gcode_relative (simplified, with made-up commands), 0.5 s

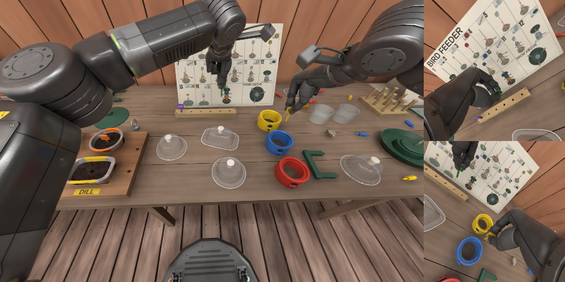R 503 -256 136, 0 0 -100, 100 1 0, 1, tips 15 37 124, 23 51 126, 6 53 125, -10 43 56, -22 42 51. L 642 -64 137, 0 0 -100, -100 3 0, 1, tips 15 -39 124, 24 -55 125, 6 -55 125, -10 -42 56, -22 -42 51. Base. Camera 176 -6 394, 63 -3 -77, -4 -100 1

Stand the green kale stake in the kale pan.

T1 G91 G1 X0.1 Y-0.6 Z-0.2 A0.0 B0.0 C0.0 S0.1
T2 G91 G1 X0.1 Y-0.9 Z0.2 A0.0 B0.0 C0.0 S0.0
M100 (base) -0.2 1.5 0.0
